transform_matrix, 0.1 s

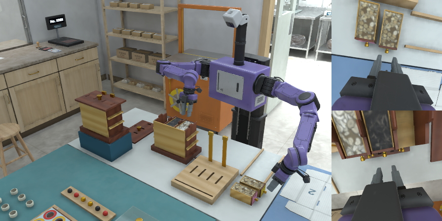R 443 -59 198, 20 3 -98, 18 -98 0, 28. L 505 547 70, 7 -38 -92, -99 -17 0, 30. Base. Camera 1580 1065 1009, -59 -68 -44, -74 67 -3
right matrix: 0.963 0.179 0.199 0.443 0.176 -0.984 0.035 -0.059 0.203 0.001 -0.979 0.198; gripper: 0.028
left matrix: 0.156 -0.985 0.067 0.505 -0.910 -0.170 -0.378 0.547 0.384 -0.001 -0.923 0.070; gripper: 0.030
base: 0.000 0.000 0.000

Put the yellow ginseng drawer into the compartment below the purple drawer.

right matrix: 0.963 0.179 0.199 0.443 0.176 -0.984 0.035 -0.059 0.202 0.001 -0.979 0.198
left matrix: 0.166 -0.984 0.067 0.506 -0.912 -0.179 -0.370 0.544 0.376 0.000 -0.927 0.063
